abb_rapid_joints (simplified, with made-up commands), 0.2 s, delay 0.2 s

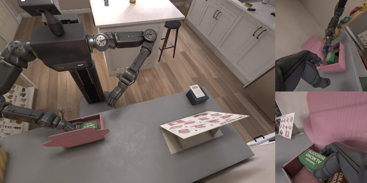R joints 62 43 -91 108 49 -21 78, 473 10 902, -21 70 -68, 96 29 0, 46, tips 14 11 104, 18 70 105, 3 68 105, -11 64 102, -23 65 92. L joints 45 93 -65 137 98 -20 -25, 380 206 991, 21 -27 -94, -54 77 -34, 47, tips 13 -10 105, 18 -69 105, 3 -69 105, -10 -70 102, -23 -71 92. Torso joints 743. Base. Camera 771 217 1689, -51 20 -84, 27 96 7
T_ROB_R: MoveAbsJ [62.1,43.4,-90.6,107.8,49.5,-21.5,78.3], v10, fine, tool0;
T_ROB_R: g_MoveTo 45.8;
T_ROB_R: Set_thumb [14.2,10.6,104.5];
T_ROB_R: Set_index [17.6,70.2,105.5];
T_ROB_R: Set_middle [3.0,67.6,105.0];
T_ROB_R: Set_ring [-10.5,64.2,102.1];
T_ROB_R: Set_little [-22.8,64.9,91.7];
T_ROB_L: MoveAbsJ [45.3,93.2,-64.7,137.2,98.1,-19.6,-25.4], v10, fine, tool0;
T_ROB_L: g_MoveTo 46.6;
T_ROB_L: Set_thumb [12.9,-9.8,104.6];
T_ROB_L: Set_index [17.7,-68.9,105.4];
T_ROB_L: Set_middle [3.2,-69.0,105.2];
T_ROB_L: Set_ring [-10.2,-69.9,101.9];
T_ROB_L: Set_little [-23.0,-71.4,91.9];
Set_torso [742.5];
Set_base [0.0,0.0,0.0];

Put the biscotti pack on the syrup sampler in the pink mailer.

T_ROB_R: MoveAbsJ [59.8,42.2,-90.9,104.8,48.1,-19.4,77.3], v60, fine, tool0;
T_ROB_R: g_MoveTo 32.5;
T_ROB_R: Set_thumb [14.3,13.5,104.5];
T_ROB_R: Set_index [17.6,68.3,105.5];
T_ROB_R: Set_middle [3.0,67.1,105.0];
T_ROB_R: Set_little [-22.9,65.3,91.8];
T_ROB_L: MoveAbsJ [45.3,93.2,-64.8,137.2,98.1,-19.6,-25.4], v10, fine, tool0;
T_ROB_L: g_MoveTo 46.9;
T_ROB_L: Set_thumb [13.0,-9.5,104.6];
T_ROB_L: Set_index [17.7,-69.6,105.4];
T_ROB_L: Set_middle [3.2,-68.9,105.1];
T_ROB_L: Set_ring [-10.2,-69.8,101.9];
T_ROB_L: Set_little [-23.1,-71.5,92.2];
Set_base [-0.1,-0.2,0.0];
